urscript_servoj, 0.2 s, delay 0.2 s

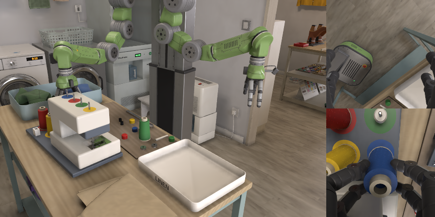R joints -13 4 37 65 129 136 -33, 520 -93 914, 0 0 -100, -100 8 0, 27, tips 19 -22 146, 18 22 146, -18 21 145, -18 -21 146. L joints 95 -22 78 58 119 149 -123, 47 587 998, 0 0 -100, 84 55 0, 126, tips 18 74 147, 18 -74 147, -18 -74 147, -18 74 147. Torso joints 798. Base. Camera 1152 1040 1422, -70 -60 -39, -66 75 1
servoj([-0.2323, 0.0692, 0.6473, 1.1423, 2.2534, 2.3668, -0.5760]) # right
rq_move(200) # right
set_thumb([0.019, -0.022, 0.146]) # right
set_index([0.018, 0.022, 0.146]) # right
set_middle([-0.018, 0.021, 0.145]) # right
set_ring([-0.018, -0.021, 0.146]) # right
servoj([1.6595, -0.3890, 1.3579, 1.0042, 2.0791, 2.5987, -2.1423]) # left
rq_move(0) # left
set_thumb([0.018, 0.074, 0.147]) # left
set_index([0.018, -0.074, 0.147]) # left
set_middle([-0.018, -0.074, 0.147]) # left
set_ring([-0.018, 0.074, 0.147]) # left
set_torso([0.798])
set_base([0.000, 0.000, 0.0000])

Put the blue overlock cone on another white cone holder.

servoj([-0.2324, 0.1031, 0.5240, 1.1347, 2.3647, 2.1973, -0.4637]) # right
rq_move(229) # right
set_thumb([0.019, -0.011, 0.142]) # right
set_index([0.018, 0.005, 0.140]) # right
set_middle([-0.018, 0.007, 0.140]) # right
set_ring([-0.018, -0.006, 0.140]) # right
